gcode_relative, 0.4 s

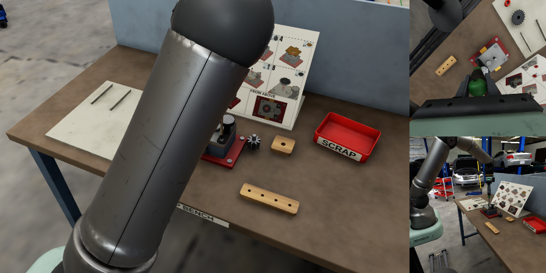R 562 30 248, 0 0 -100, 58 82 0, 33. Camera -47 -217 741, 64 31 -70, 43 -90 -1

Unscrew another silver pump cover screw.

G91 G1 X1.2 Y0.2 Z-0.6 A0.0 B0.1 C-49.2 S0.0
